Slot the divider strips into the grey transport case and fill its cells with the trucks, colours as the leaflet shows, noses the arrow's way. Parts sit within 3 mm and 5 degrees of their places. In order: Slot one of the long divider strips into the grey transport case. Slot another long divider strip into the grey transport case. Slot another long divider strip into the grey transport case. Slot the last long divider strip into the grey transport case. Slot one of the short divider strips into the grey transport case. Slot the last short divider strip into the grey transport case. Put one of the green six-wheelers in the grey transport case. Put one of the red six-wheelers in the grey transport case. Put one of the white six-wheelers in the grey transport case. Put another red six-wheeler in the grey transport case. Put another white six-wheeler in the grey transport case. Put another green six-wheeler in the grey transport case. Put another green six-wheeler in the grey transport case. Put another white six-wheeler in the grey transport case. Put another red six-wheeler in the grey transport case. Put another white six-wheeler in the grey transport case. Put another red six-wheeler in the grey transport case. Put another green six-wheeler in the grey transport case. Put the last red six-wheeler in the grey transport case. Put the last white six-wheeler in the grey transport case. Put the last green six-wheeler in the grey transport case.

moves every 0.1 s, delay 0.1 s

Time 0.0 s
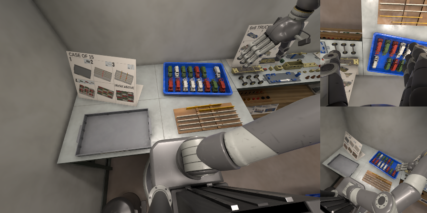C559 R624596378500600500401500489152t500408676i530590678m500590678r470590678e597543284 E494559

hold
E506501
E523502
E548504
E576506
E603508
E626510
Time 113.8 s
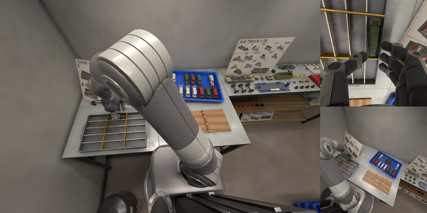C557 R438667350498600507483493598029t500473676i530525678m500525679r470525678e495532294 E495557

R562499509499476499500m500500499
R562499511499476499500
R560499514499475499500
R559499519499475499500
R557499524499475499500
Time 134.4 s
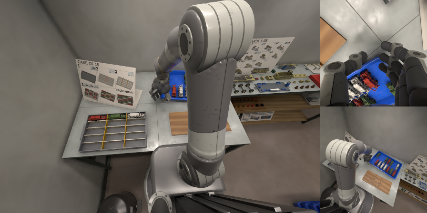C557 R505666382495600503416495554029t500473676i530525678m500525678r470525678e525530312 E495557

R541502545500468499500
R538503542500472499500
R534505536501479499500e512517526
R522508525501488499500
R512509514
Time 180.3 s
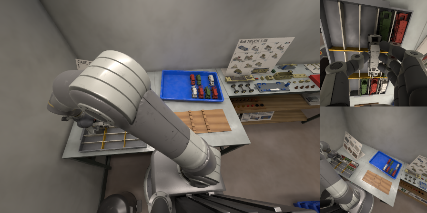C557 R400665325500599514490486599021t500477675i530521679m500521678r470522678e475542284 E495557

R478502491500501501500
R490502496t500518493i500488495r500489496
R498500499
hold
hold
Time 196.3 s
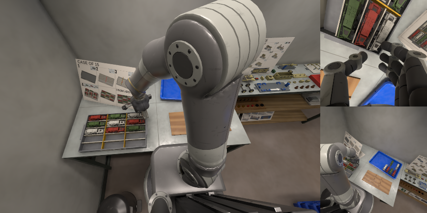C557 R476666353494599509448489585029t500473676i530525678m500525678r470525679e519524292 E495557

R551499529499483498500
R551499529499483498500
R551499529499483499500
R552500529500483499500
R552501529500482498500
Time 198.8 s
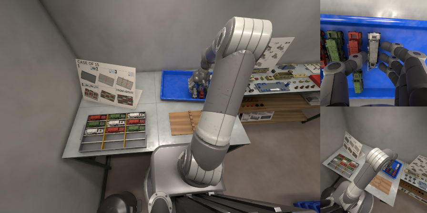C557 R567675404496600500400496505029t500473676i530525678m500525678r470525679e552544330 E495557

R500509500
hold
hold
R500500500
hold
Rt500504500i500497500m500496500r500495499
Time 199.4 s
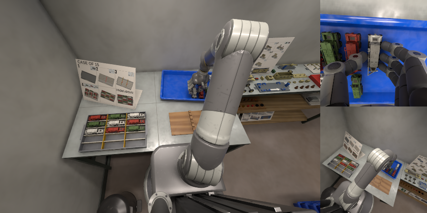C557 R567678404497600500400497505029t500473676i530525678m500525678r470525679e552545331 E495557

Rt500505500i500496500m500495500r500494499
Rm500495500r500494500
Rt500501500i500501500m500499500r500499500
Rt500507498i500497499m500497499r500497499
Rt500514494i500494498m500493497r500494497
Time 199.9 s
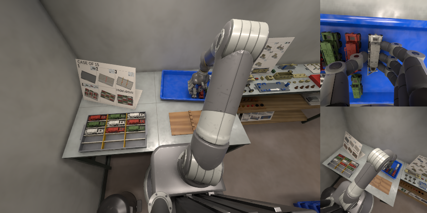C557 R567678404497600501400497505024t500475676i530523678m500522678r470521678e552545331 E495557

R500499500t500520492i500490497m500490496r500491496
R500490500
R500481500i500490497m500489497r500490497
R500474500
R499471499
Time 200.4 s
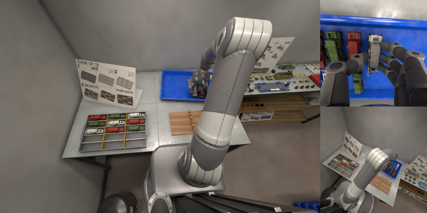C557 R567671404497600501400497506021t500477675i530522678m500522678r470521678e551541328 E495557

R490473492499501500500
R479478483499502500500
R467486473500506500500
R459493466500511501500
R455498463500516501500
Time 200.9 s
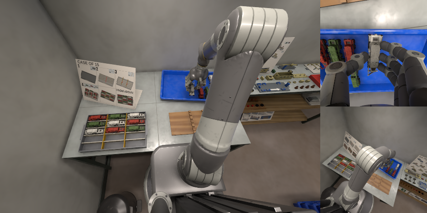C557 R553661393496600501401496515021t500477675i530522678m500521678r470521678e544532315 E495557

R454500462500519501500
R454500461500519502500
R455499462500519502500
R454500462500520502500
R454500462500520502500
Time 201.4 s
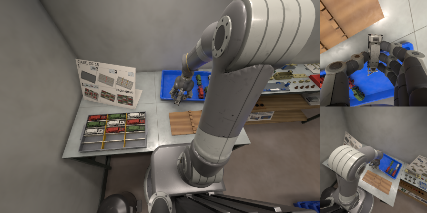C557 R527661372495600504414493550021t500477675i530522678m500521678r470521678e534524297 E495557

R455500462500520501500
R455501462500520501500
R454502462500520502500
R454501463500520502500
R456501464501519501500
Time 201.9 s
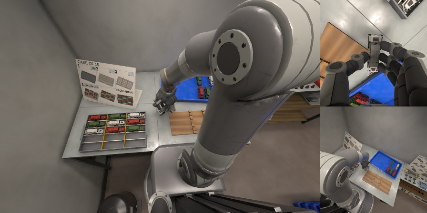C557 R502662351495600507439491579021t500477675i530522678m500521678r470521678e530520283 E495557

R458502465501518501500
R459503466501518502500
R460503467500518501500
R460503467500518501500
R460503467501518501500
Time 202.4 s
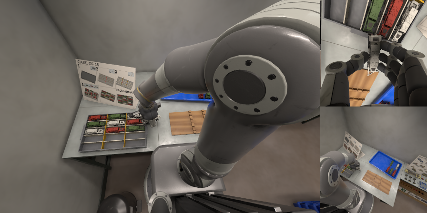C557 R479663332498599511469489594021t500477675i530522678m500521678r470521678e527520278 E495557

R461503468501517501500
R461503469501514501500
R465503471500511501500
R474504478500506501500
R484504487
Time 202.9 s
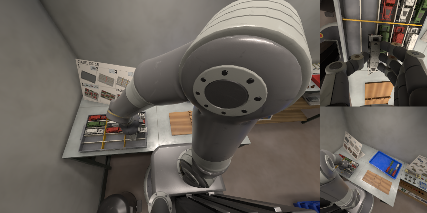C557 R460665316500599514492486599021t500477675i530522678m500521678r470521678e519521280 E495557

R493502494
hold
hold
hold
R501507500499500501500
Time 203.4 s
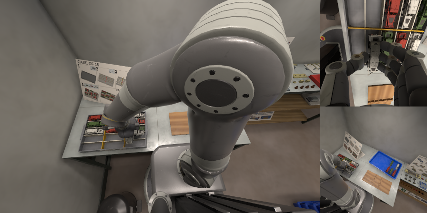C557 R458666314499599513492487599021t500477675i530522678m500521678r470521678e518522281 E495557

R501514500
R501520500
R501523500500499500500
R500520499
R500513500
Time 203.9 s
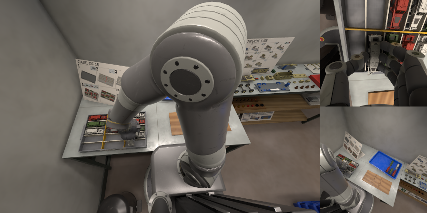C557 R458676314499599512491488599021t500477675i530522678m500521678r470521678e510525287 E495557

R501506500
hold
hold
hold
R500500500t500509497i500495498m500494498r500495498
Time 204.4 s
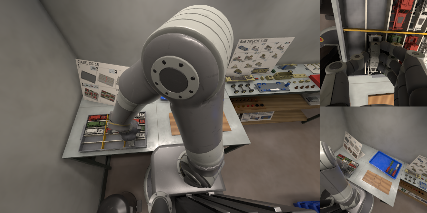C557 R458678314499599512491488599021t500477675i530522678m500522678r470521678e509525288 E495557

Rt500499500i500499500m500499500r500499500
Rt500498500i500502500m500502500r500502500
Rt500498500i500502500m500502500r500502500
Ri500502500m500502500r500502500
hold
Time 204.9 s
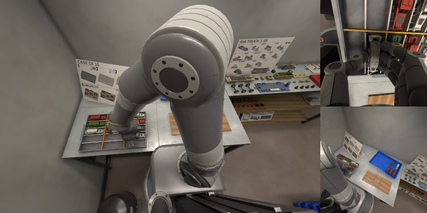C557 R458678314499599512491488599026t500475675i530525678m500524679r470523678e509525288 E495557

R500495500t500499500
R500486500i500499500
R505479503m500501500r500501500
R513477510i500499500
R525481519499498500500t500499501i500501500
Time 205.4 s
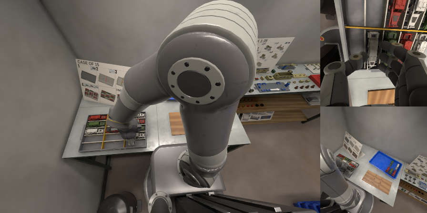C557 R461670316498599513491487599027t500474675i530524678m500525679r470524678e517522283 E495557

R537489528499493500500i500501500
R545495532499489500500
R545497533499485499500t500499500
R544498532499483499500
R544499532500483499500
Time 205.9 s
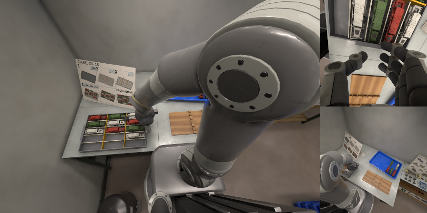C557 R484666333496599510469490595029t500473676i530525678m500525679r470525678e527520280 E495557

R545499532500483499500
R545498532499483499500
R545499534499482498500
R546499535500482498500
R547499534500481499500
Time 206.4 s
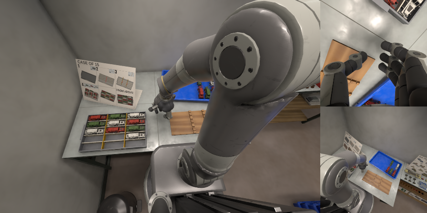C557 R509665351494600506440491580029t500473676i530525678m500525679r470525678e532521286 E495557

R548499534500481499500
R548500535500482498500
R548500535500482498500
R548500535500481498500
R548501535500481498500
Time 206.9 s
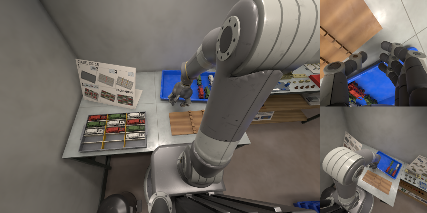C557 R536665371494600503416493554029t500473676i530525678m500525679r470525678e538525300 E495557

R548502536500482498500
R547502535500482498500
R547501535500482498500
R547501535500482499500e519517527
R547503534500482499500
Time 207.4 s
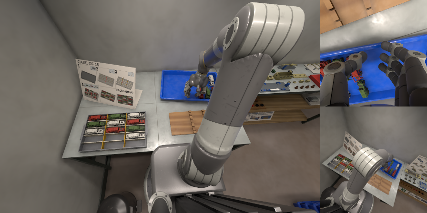C557 R562666390495600500402495521029t500473676i530525678m500525679r470525678e549533316 E495557

R543504532501486499500
R537506528501491499500
R526508519
R515510511501499499500
R506506504
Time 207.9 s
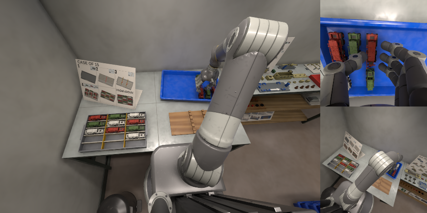C557 R580670403496600500400496506029t500473676i530525678m500525679r470525678e558543327 E495557

hold
R500499500
hold
R500501500
R500505500
R499509500
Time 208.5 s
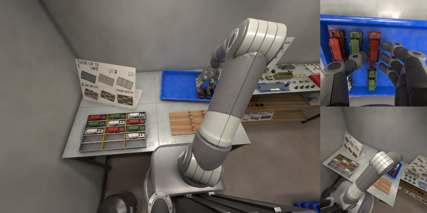C557 R580671403497600500400497506029t500473676i530525678m500525679r470525678e559543328 E495557

R499513500
R500514500
R500512500
R500509500
hold
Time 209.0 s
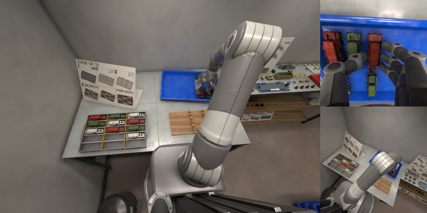C557 R580677403497600500400497506029t500473676i530525678m500525679r470525678e560546330 E495557

R500501500
hold
hold
Rt500504500i500496500m500495499r500496500
Rt500505500i500495500m500494499r500495500
Rt500505500r500495500
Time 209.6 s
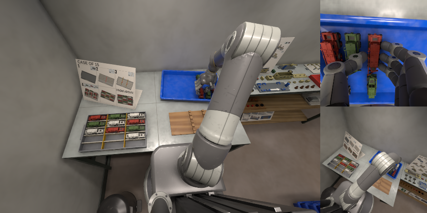C557 R580678404497600500400497506025t500474676i530523678m500522678r470522678e560546330 E495557

Rt500499500i500499500m500499500r500499500
Rt500507498i500497499m500497499r500497499
Rt500515495i500494498m500493498r500493498
R500499500t500521492i500491497m500490497r500490497
R500490500t500519492r500490496
R500481500t500519492i500489496m500489496r500488496
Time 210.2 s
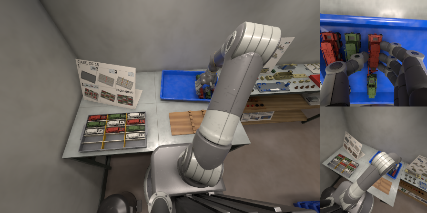C557 R580677403497600500400497506021t500477675i530522678m500522678r470521678e560546329 E495557

R500474500t500518493m500488496
R498471499
R488473494
R475478487
R461486481500503500500
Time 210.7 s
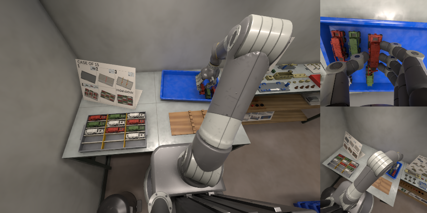C557 R575662401497600501400497506021t500477675i530522678m500521678r470521678e555538322 E495557

R451494476500506500500
R447499473499509501500
R446499473499512501500
R446499473500513501500
R446500473500513502500
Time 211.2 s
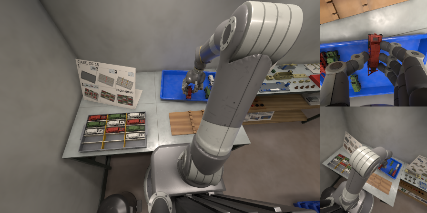C557 R546661386496600502403496525021t500477675i530522678m500521678r470521678e542529309 E495557

R447500473500513502500
R447500473500513501500
R446500473500514501500
R447500473500514502500
R447500473500513502500
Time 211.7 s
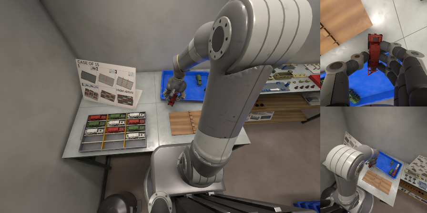C557 R516661371495600504413494549021t500477675i530522678m500521678r470521678e533524298 E495557

R447500473500513501500
R446500474500513501500
R447500474500513502500
R447500473500514502500
R447501472501514501500
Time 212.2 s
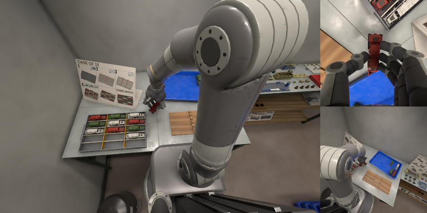C557 R486661356494600506428492569021t500477675i530522678m500521678r470521678e525523292 E495557

R447501473501513501500
R446501474500513501500
R447501474500514501500
R447502473501514502500
R446502473501513502500
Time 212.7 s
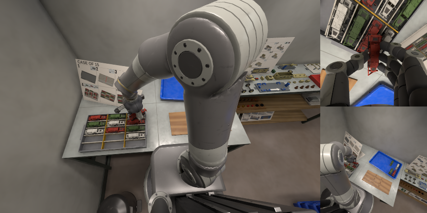C557 R457662341495599509449490585021t500477675i530522678m500521678r470521678e515524291 E495557

R446501473501513501500
R447502473501513501500
R447502473501513501500
R447502473501514501500
R447503473501514501500
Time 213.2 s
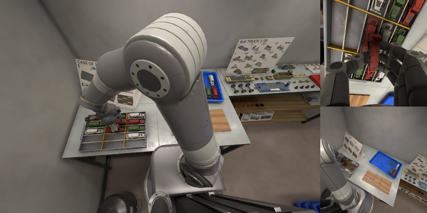C557 R426663326498599512472488595021t500477675i530522678m500521678r470521678e498530291 E495557

R447503473501513501500
R447502473501512501500
R450502475501509501500
R456502478501506501500
R468502484
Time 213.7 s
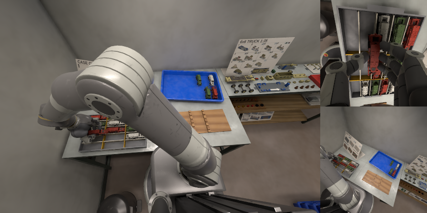C557 R399665312500599514492486599021t500477675i530522678m500521678r470521678e479540287 E495557

R479503490500501501500
R490502495
hold
hold
hold
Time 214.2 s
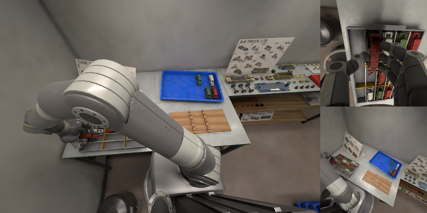C557 R393666309499599514493486599021t500477675i530522678m500521678r470521678e475543286 E495557

hold
hold
R501506500499499500500
R501514500
R501520500
R501522500
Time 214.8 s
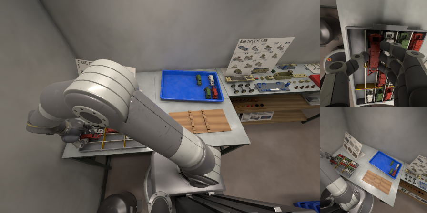C557 R393670309499599513492487599021t500477675i530522678m500521678r470521678e473545287 E495557

R501519500
R500513500
R500507500
R500502500500499501500
hold
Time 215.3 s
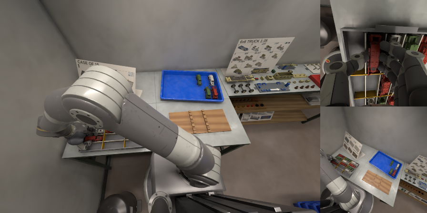C557 R393678309499599513492487599021t500477675i530522678m500521678r470521678e470548288 E495557

R500501500500500500500
Rt500513496i500491497m500491497r500491497
Rt500504499i500497499m500497499r500497499
Rt500499500i500501500m500501500r500501500
Rt500498500i500502500m500502500r500502500
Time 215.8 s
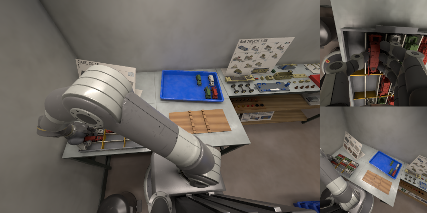C557 R393677309499599513492487599022t500477676i530522678m500522678r470522678e470548288 E495557

Rt500497500i500503500m500503500r500503500
Rr500502500
hold
hold
R501499500
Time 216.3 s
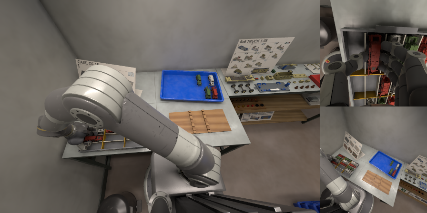C557 R393678309499599513492487599026t500475675i530525678m500525678r470524678e470548288 E495557

R501491500t500497501
R502481501
R510476505t500499500r500501500
R522478510
R537486517500498500500
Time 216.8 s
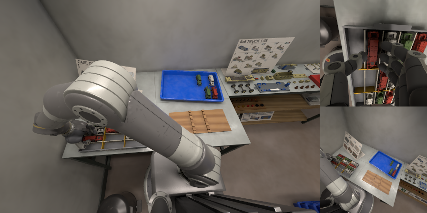C557 R396670311499599513492487599029t500473676i530525678m500525678r470525679e477541288 E495557

R549493523499495500500
R555496525499492499500
R555497525499489499500
R555499525499488499500
R555499526499488499500
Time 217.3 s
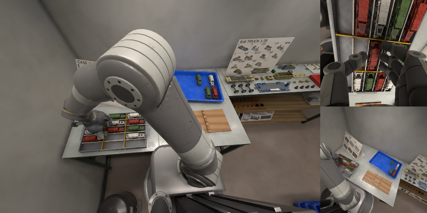C557 R424666324497599512477488597029t500473676i530525678m500525678r470525679e497530291 E495557

R554499526499488499500
R554499525499488499500
R555499525499487499500
R555498526499487499500
R555498526499488499500
